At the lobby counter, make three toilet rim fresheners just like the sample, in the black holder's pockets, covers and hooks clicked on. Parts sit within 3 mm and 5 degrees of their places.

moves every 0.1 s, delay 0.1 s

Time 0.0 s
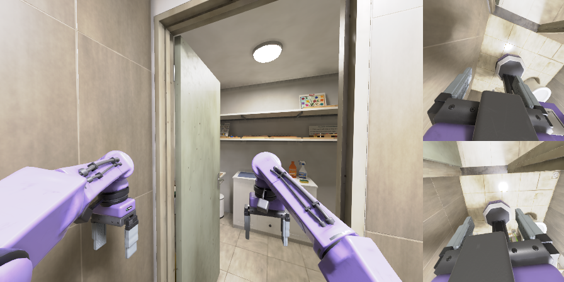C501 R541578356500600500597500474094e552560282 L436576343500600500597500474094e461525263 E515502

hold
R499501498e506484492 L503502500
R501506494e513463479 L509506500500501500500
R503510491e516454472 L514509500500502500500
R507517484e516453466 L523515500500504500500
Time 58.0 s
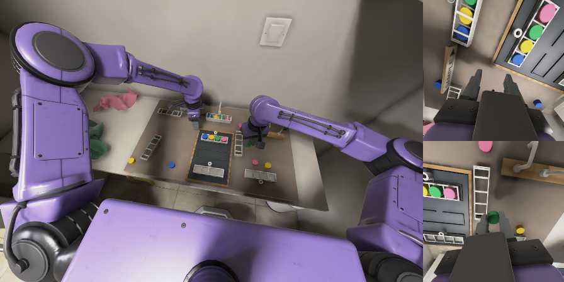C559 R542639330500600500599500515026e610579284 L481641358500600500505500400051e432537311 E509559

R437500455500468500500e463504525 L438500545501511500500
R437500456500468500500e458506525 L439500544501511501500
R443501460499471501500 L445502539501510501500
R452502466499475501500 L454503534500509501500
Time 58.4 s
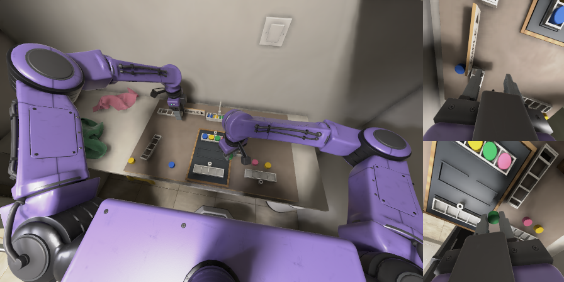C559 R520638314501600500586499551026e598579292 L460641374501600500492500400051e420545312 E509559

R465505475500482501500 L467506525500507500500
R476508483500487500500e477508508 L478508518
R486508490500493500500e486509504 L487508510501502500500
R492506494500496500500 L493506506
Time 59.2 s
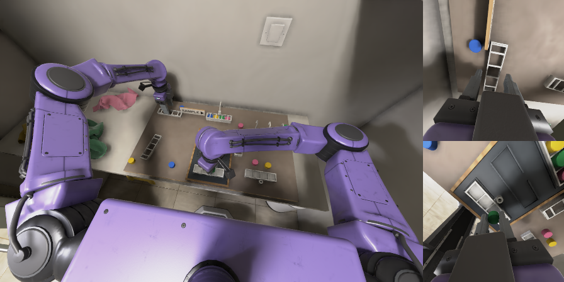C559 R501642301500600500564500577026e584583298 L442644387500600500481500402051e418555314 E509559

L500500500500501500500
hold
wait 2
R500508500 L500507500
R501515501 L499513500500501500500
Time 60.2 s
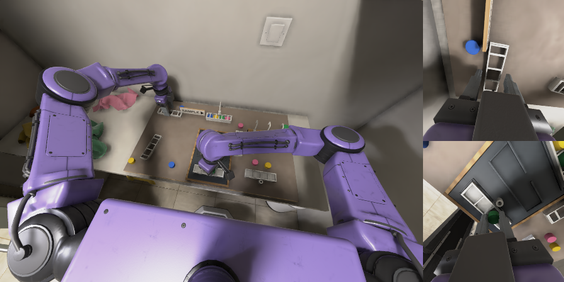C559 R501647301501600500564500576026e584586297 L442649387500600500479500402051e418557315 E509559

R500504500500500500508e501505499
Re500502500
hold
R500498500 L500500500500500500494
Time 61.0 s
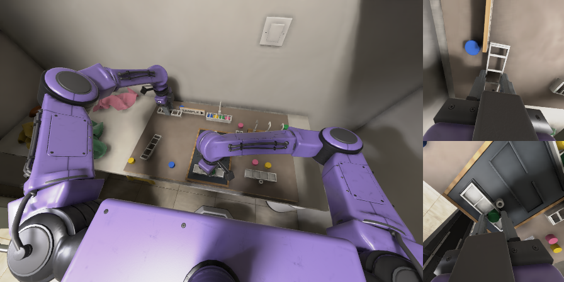C559 R501646301501600500564500577034e584586297 L442649387500600500479500402035e418557315 E509559

R541487508500512500500e539490485 L542475475
R554494511500516500500e547495477 L555479468500499501500
R561498513500519500500e551494471 L563486463
R563500514500520500500e551495466 L566493460499498500500
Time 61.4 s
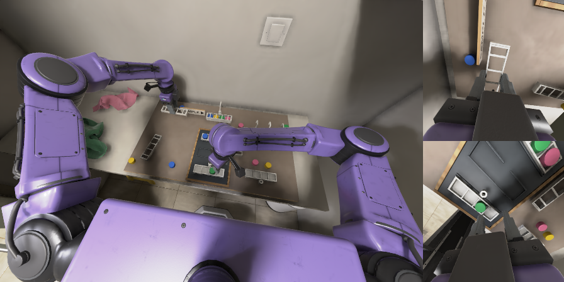C559 R513641304500600500573500569042e596582293 L454640380500600501480501402035e420548313 E509559

R563500514500520499500e548495463 L567498459e527484499
R562501514500519499500e544496461 L567500459e531486499
R556503512500517499500e536498463 L567500459500499499500e535488499
R548506510500514500500 L566500460500499500500e539489498
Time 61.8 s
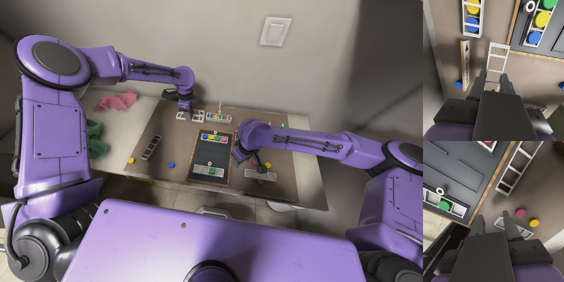C559 R534641309500600500587500550042e613581281 L476639367500600500481500402035e429541312 E509559

R535509507500511500500 L561500463
R524510505500507500500 L552501469
R514508503500504499500 L538505477500499499500
R508505502500503499500 L525508485
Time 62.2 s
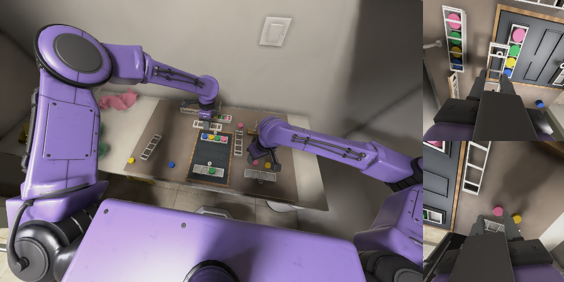C558 R547643312499600500593501537042e621581271 L497639354499600500482500402035e442537311 E509559

L515509491
L508506495
L504503497
hold
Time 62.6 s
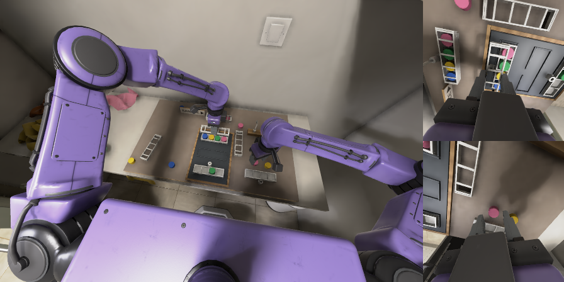C559 R550645312500600500594500534042e622581270 L505641350500600500483500401035e448538311 E509559

hold
hold
hold
R500506500 L500502491500500501500
R500513500 L500504483500500502500
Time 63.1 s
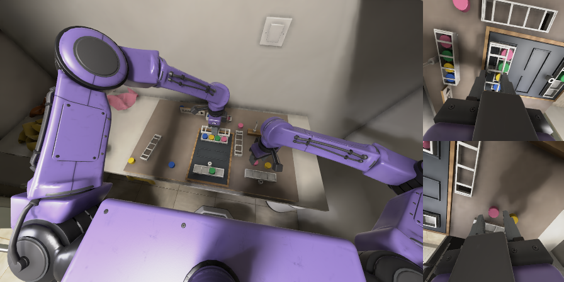C559 R550645312500600500594500534042e622581270 L505641349500600500483500401035e448538311 E509559

R500517500 L500507481501500504500
R500516500 L501509486501500504500
R500511500 L501511492500501504500
R500508500500499500481 L501510497
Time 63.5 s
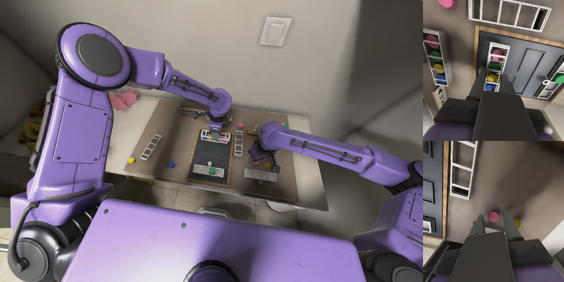C558 R550650312500600500594500534042e621583270 L505644344496600501483500401035e451536310 E509559

L497507500
L494504501
L494503501500499497500
L497504501500499496500
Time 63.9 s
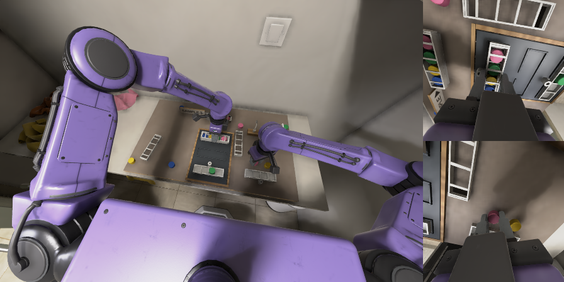C558 R550651312500600500594500535026e621583270 L504646343495600501482500402035e452537310 E509559

L500505501499500495500
R499500500 L501506500
R499492500e500499500 L501510500
R497482500499499500500e501494501 L501513500
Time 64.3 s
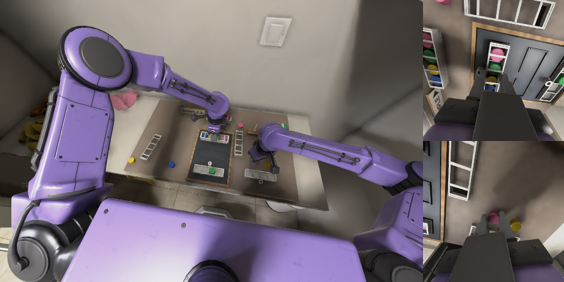C558 R550651313500600501594500535026e621584271 L504647344499600500483500401035e450537311 E509559

R488476497499494500500e497492507 L501516500
R475475494499487500500e490493516 L501517500
R459478490500477500500 L501517500499500499500
R447482488500470500500 L500515500
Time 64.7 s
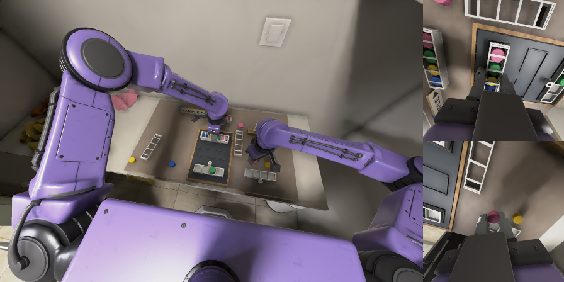C558 R545643311500600500590500543026e620582274 L504647345500600501483501402035e450538312 E509559

R438488485500465500500e460499541 L500510500
R435495483499464500500e454505541 L500505500
R439499484499467500500e453508536 L500504500
R447501486499471500500e457507529
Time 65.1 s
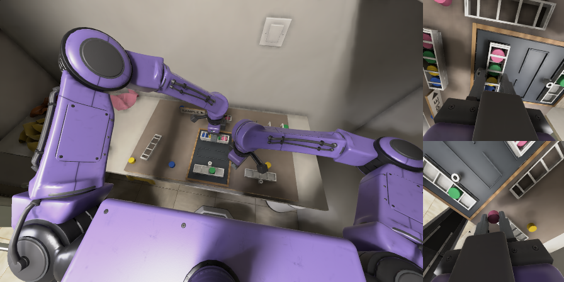C558 R524639305501600500566499575026e608581286 L504647344500600500483500401035e450538311 E509559

R461503489500478501500e466507519
R473507492500485501500e476510511
R484508496500491501500e485508506
R491506498500495500500e493507503
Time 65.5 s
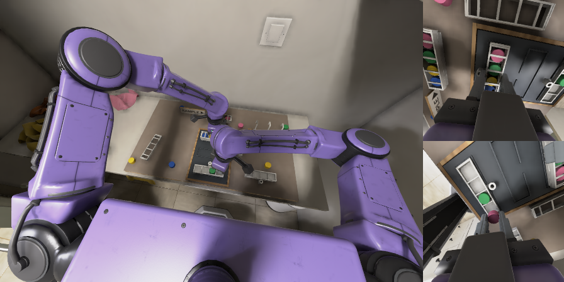C558 R511640301500600500545500589026e595584294 L504647344500600500483500401035e450538311 E509559

R496503500e497504501 L500504500
Re500502500
R500501501500500501500
hold
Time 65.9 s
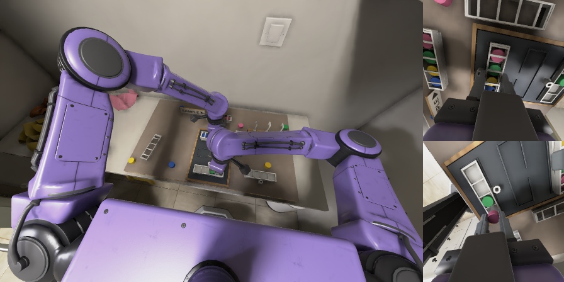C558 R509642300500600500542500591026e592585294 L504647344500600500483500401035e449538311 E509559

hold
hold
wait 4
R500509501 L500500500
R500516501 L500497500
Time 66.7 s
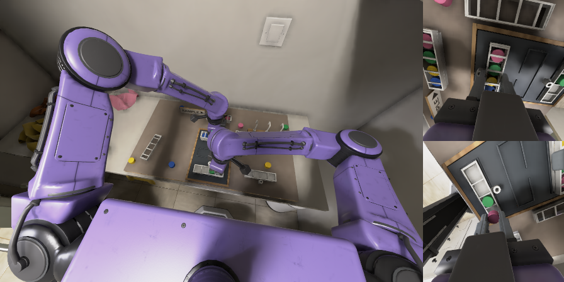C558 R509642300500600500542500591026e593586294 L504647344500600500483500401035e449538311 E509559

R500520500
R500516500 L500497500
R500511499
R500508499500500500508
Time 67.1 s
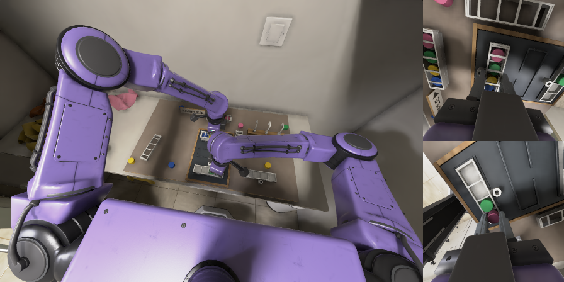C559 R509647300500600500542500591026e593588293 L504646344500600500483500402035e449537310 E509559

hold
R500501500
R500490500e500496501
R502481500500501500500e501488502
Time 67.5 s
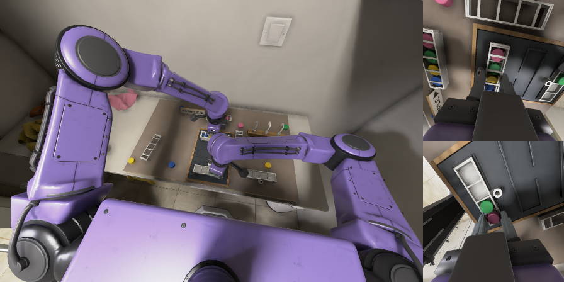C559 R509649300500600500542500591034e592589293 L504646344500600500483500402035e449537310 E509559

R513477502500506500500e512485497
R527480504500513500508e524483490
R546487507500523500500e540486478
R559494509500530500500e549488468
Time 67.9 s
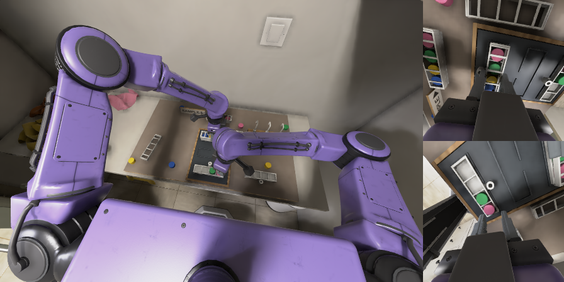C559 R514642301500600500550500587042e597585292 L504646344500600500483500402035e449537310 E509559

R568498510500534500500e554491458
R570500511500535499500e552492453
R571500511499536499500e548491449
R569501511499535499500e542491448
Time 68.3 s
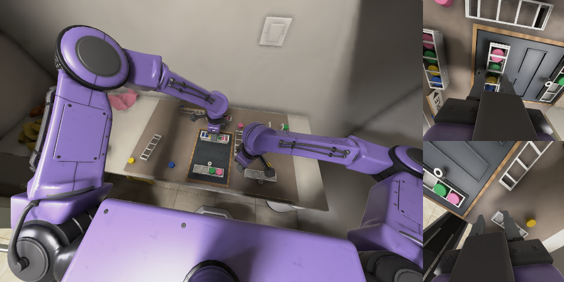C559 R536641305500600501580500561042e614582279 L504646344500600500483500402035e449537310 E509559

R563503509499532500500e532494452
R553506508500527500500 Le498502501
R540509506500520499500
R527510505500514499500
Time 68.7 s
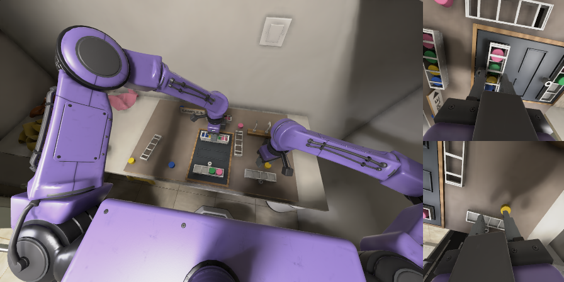C558 R557642308499600500596501528042e626579263 L504646344500600500483500402035e449537311 E509559

R516508503500508499500
R509505502
R505503500500502500500
R502501500
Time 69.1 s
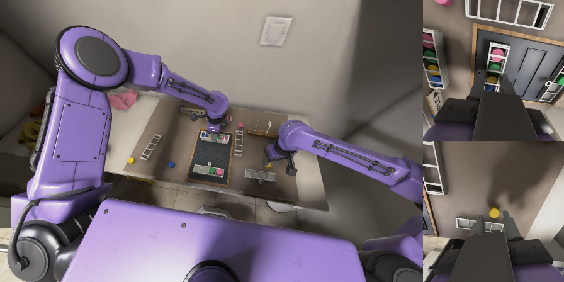C559 R563644309500600500598500518042e629579257 L504646344500600500483500401035e449537311 E509559

hold
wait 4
R499500499
hold
hold
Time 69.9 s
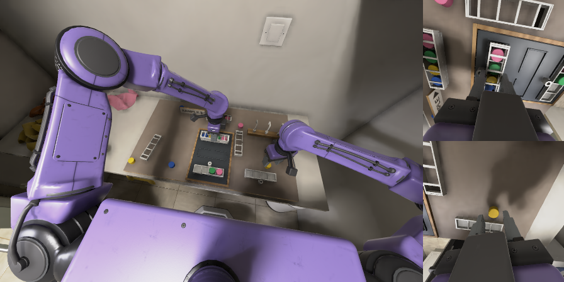C559 R563645309500600500598500517042e629579257 L504646344500600500483500401035e448537311 E509559

hold
R500506499 L501494500
R500512499 L502490499
R500516499 L502492500500500501500
R500515499 L502499499500500502500
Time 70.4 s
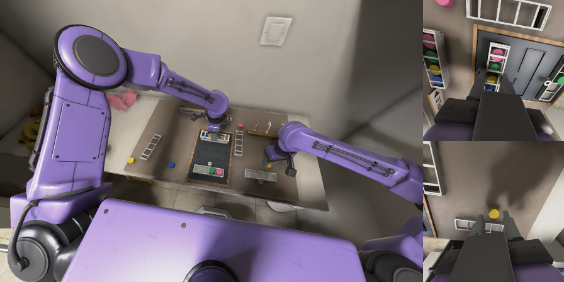C559 R563646308500600500598500517042e629580257 L504645344500600500483500402035e448537310 E509559

R500512500 L501506500
R500508500500500500481 L500509500501500502500
L497507501
R499501500 L495504501
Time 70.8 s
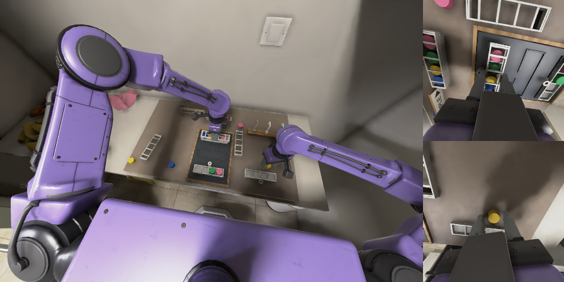C559 R563651308500600500598500517040e628581257 L505645343498600500483500401035e450537310 E509559

L495503500500500498500
L496504500499500496500
L498504500499500496500
R499499500 L499505500499500497500
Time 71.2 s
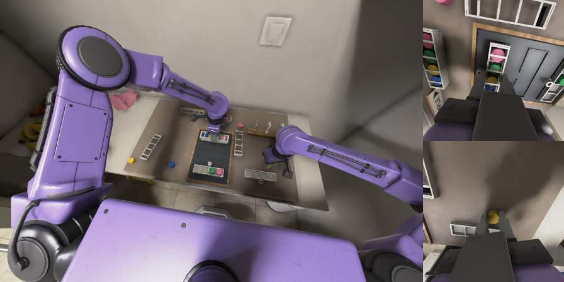C558 R563651309500600500598500518026e628581258 L504647344499600501483501401035e449537311 E509559

R500491500 L499508500
R498481500500498500500 L500512500
R487475499500491500500 L500514500
R472474499500482499500e492495520 L500516500
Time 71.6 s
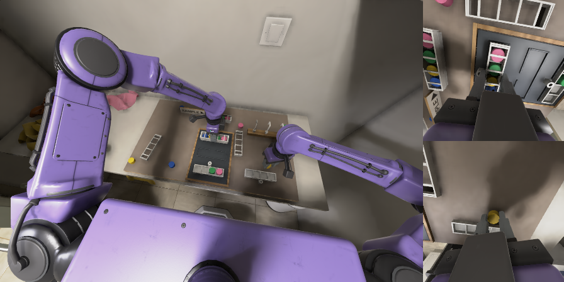C558 R563648309500600500598500518026e629580258 L504648344503600500483501401035e447538312 E509559

R455477498500471499500e482500535
R442480498500463500500e472503546 L499514500
R432488498499457500500e463505554 L499508499
R427494498499454500500e455507556 L499502499
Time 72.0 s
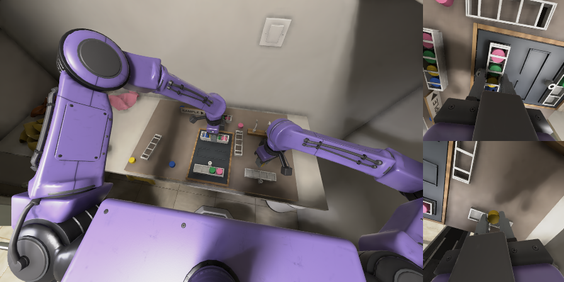C558 R551640308501600500589499545026e624580269 L504648345504600502483502401035e448539313 E509559

R425499497499452500500e448509554 L499501499
R424500495500452501500e441509549
R424500493500451501500e437512543
R425500493500452501500e435513536
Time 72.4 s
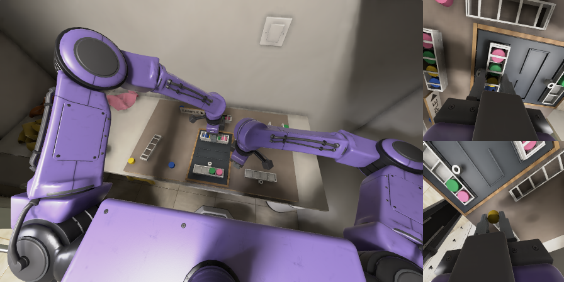C559 R525639305501600499552500586026e606582286 L504648344503600500483500401035e447538311 E509559

R432500494500457501500e439514527
R442501496500464501500e446512519
R457505497501473501500e460512511
R470509498501481501500e472513505
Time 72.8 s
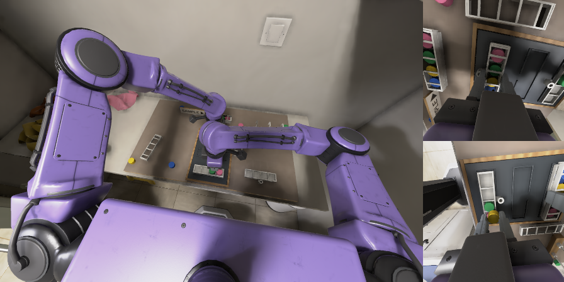C559 R502639303501600499502501600026e585586297 L504648344503600500483500401035e448538311 E509559

R483509499501488501500
R490507500500494501500
hold
R498502501500499500500
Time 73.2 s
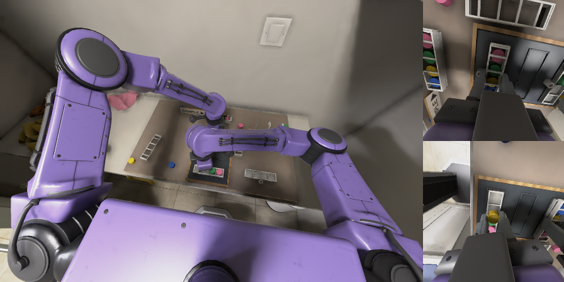C559 R493641303500600500483500599026e577590298 L504648344503600500483500401035e447538311 E509559

R500500500
hold
hold
hold
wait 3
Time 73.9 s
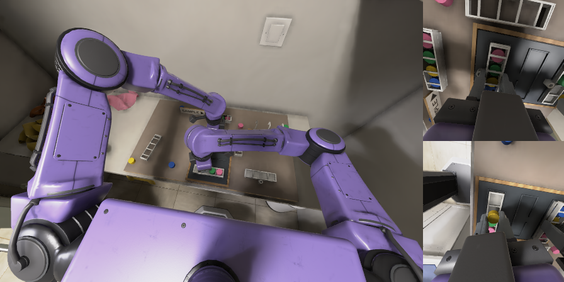C558 R493642303500600500482500598026e576590299 L504648344503600500483500401035e447538311 E509559

R501508500 L500499500
R501516499 L500497500
R501520499e501515496
R500517499
R500512499 L499499499
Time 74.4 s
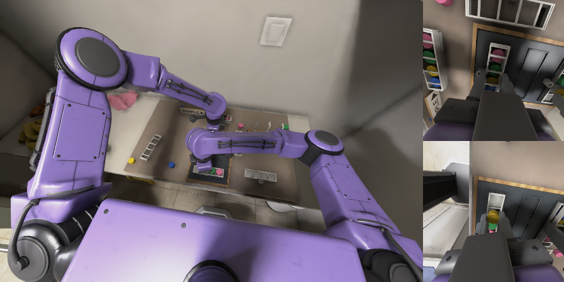C559 R493645302500600500482500598026e577592298 L504647344503600500483500401035e447538311 E509559

R500508500500500500510
R500504500500500500508
hold
hold
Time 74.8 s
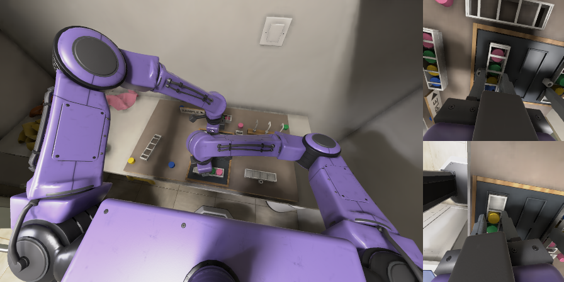C559 R493649302500600500482500598034e577594297 L504647344503600500483500401035e447538311 E509559

R500498500 L500500500
R500490500
R502481500
R512477499500502500500e513486501
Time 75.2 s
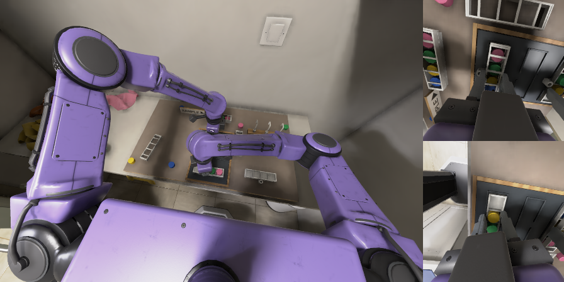C559 R493647302500600500482500598034e577594297 L504647344503600500483500401035e447538311 E509559

R526480498500505500517e526488496
R544487497500509500500e544492488
R558494495500511500500e556493480
R566499495500512500500e562494472
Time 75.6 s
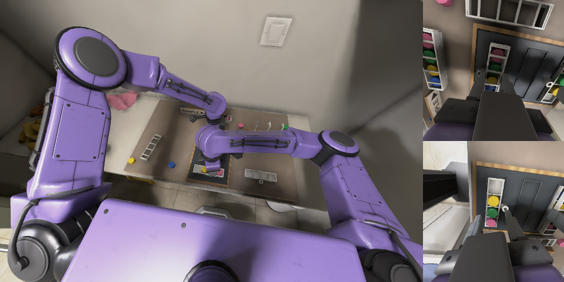C559 R503641302500600501489499599051e584590296 L504647344503600500483500401035e448538311 E509559

R569500494499513500500e564495464
R569500494499513499500e562495458
R568501494499513499500e558495452
R562503495500511499500e549495452
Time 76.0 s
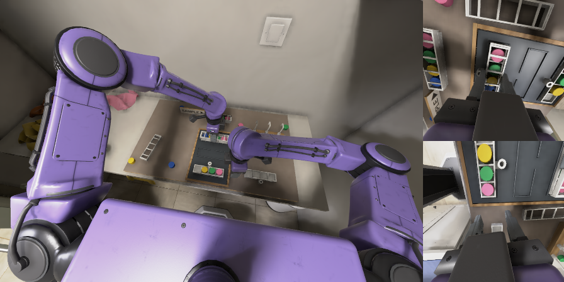C559 R526641300499600500504500600051e606588285 L504647344503600500483500401035e447538311 E509559

R553505496500510499500e540496455
R539507497499507499500
R527509498499505499500
R516508499
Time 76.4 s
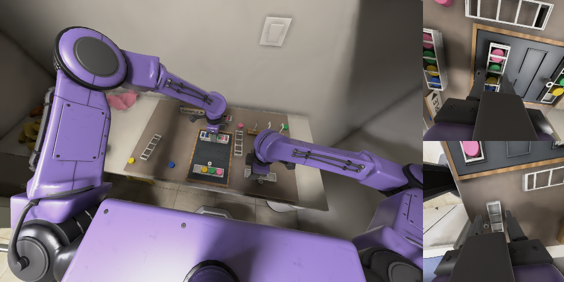C558 R543642299500600500515500599051e621587270 L504647344503600500483500401035e447538311 E509559

R509506499500502500500
hold
R502501500
hold
